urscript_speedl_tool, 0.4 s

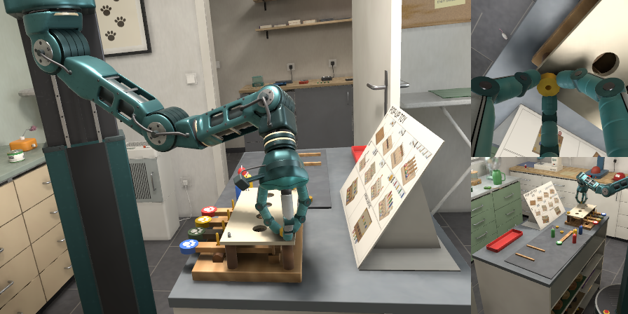R 64 352 686, -1 100 0, -2 0 100, 21, tips 0 -20 152, 15 9 151, -16 9 152. Base. Camera 466, -3 28 96, 100 10 0

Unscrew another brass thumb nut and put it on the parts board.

speedl(in_tool([0.001, -0.002, -0.001, 0.00, 0.00, -1.86]), a=5)
rq_move(245)
set_thumb([0.000, -0.003, 0.001])
set_index([0.005, 0.002, 0.003])
set_middle([-0.005, 0.002, 0.003])
set_base([0.000, 0.000, 0.000])
